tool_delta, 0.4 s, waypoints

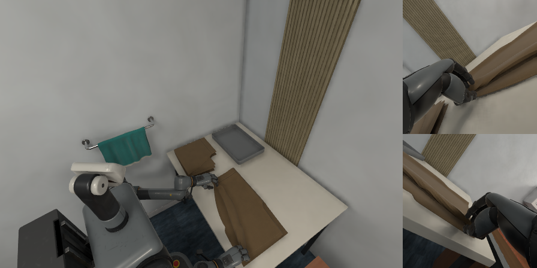R 100 1000 307, 48 85 23, 77 -53 37, 16, tips 17 30 123, 25 63 124, 6 63 125, -14 63 121. L 0 996 684, 49 86 16, -81 51 -29, 16, tips 17 -30 123, 25 -63 125, 6 -63 125, -14 -63 121. Base. Camera 1034, -5 64 76, 100 8 0

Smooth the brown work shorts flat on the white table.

R497463460521500500499t500500500i500500500m500501500r500500500 L504539462478500500499t500500500i500500500m500500499r500500500 B500500500
